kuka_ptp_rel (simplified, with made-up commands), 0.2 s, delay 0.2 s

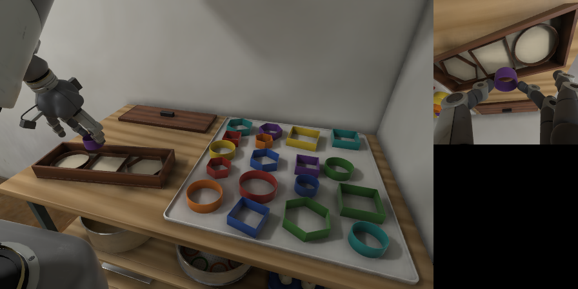R joints 20 41 67 122 -94 64 3, 518 231 114, 35 -8 -93, 28 96 2, 47, tips 0 -36 176, 30 102 173, 0 34 178, -30 102 173. Torso joints 749. Base. Camera 15 -272 458, 82 21 -53, 24 -97 -2

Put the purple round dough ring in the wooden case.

PTP_REL {A1 -5.21, A2 1.98, A3 -1.58, A4 -2.41, A5 -1.12, A6 1.89, A7 1.90}
GRIP(32.3)
